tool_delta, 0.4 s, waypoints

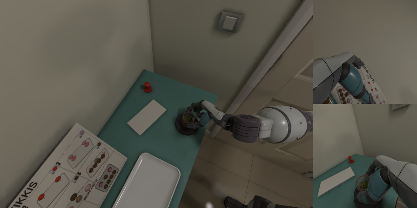R 130 692 334, -68 73 0, 0 0 100, 35, tips 21 19 153, 22 93 155, 9 56 79. L -201 516 -259, -18 -10 98, 97 14 19, 119, tips 21 13 152, 30 -130 154, 6 -130 154. Base. Camera 767, -4 86 51, 100 4 0

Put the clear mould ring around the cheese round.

R493500507500500500484t501512499i502488498m500500500 L500500500 B500500500
